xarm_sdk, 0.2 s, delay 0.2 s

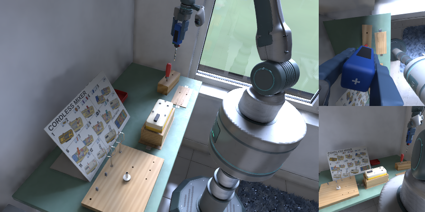R 416 -414 1145, 0 2 -100, -86 51 1, 41. Base. Camera 351 767 1661, 8 -75 -66, -97 -20 10
arm.set_servo_cartesian([416.2, -414.4, 1144.6, 179.5, 0.7, -120.5])
arm.set_gripper_position(387)
base.move(0.0, 0.0, 0.0)

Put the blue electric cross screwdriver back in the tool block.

arm.set_servo_cartesian([415.1, -457.0, 1088.8, 180.1, 0.4, -110.9])
arm.set_gripper_position(295)
